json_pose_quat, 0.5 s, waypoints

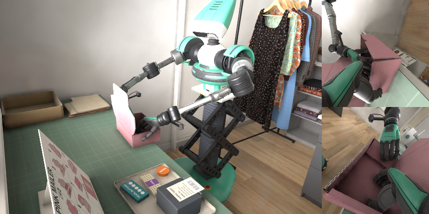R 582 -44 777, 1 0 -100, 11 99 0, 52, tips 15 14 124, 21 80 125, 4 80 125, -12 80 122, -27 82 109. L 590 114 808, 69 -9 -72, 13 99 1, 37, tips 15 -22 124, 21 -79 125, 4 -69 125, -12 -70 122, -28 -72 110. Base. Camera 1115 1079 1440, -51 -77 -39, -84 54 3
{"right": {"position": [0.582, -0.044, 0.777], "rotation": [0.004, 0.055, 0.998, 0.002], "gripper": 0.052, "thumb": [0.015, 0.014, 0.124], "index": [0.021, 0.080, 0.125], "middle": [0.004, 0.080, 0.125], "ring": [-0.012, 0.080, 0.122], "little": [-0.027, 0.082, 0.109]}, "left": {"position": [0.590, 0.114, 0.808], "rotation": [0.376, 0.064, 0.924, -0.022], "gripper": 0.037, "thumb": [0.015, -0.022, 0.124], "index": [0.021, -0.079, 0.125], "middle": [0.004, -0.069, 0.125], "ring": [-0.012, -0.070, 0.122], "little": [-0.028, -0.072, 0.110]}, "base": [0.000, 0.000, 0.000]}

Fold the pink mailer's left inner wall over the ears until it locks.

{"right": {"position": [0.580, -0.046, 0.762], "rotation": [0.000, 0.052, 0.999, -0.006], "gripper": 0.036, "thumb": [0.013, 0.018, 0.125], "index": [0.021, 0.079, 0.126], "middle": [0.005, 0.081, 0.125]}, "left": {"position": [0.593, 0.120, 0.802], "rotation": [0.391, 0.059, 0.918, -0.008], "gripper": 0.021, "thumb": [0.016, -0.031, 0.123], "index": [0.021, -0.070, 0.125], "middle": [0.004, -0.064, 0.124], "ring": [-0.012, -0.066, 0.122], "little": [-0.028, -0.068, 0.110]}}
